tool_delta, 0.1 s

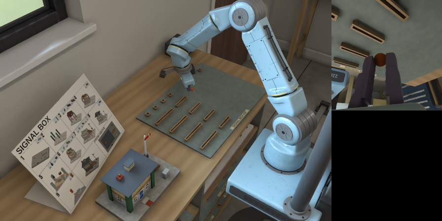R 90 940 1179, 21 98 5, -23 0 97, 16. Base. Camera 1062, 0 68 73, 100 0 0

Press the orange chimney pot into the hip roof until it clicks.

R530459477499511490491 B500500500
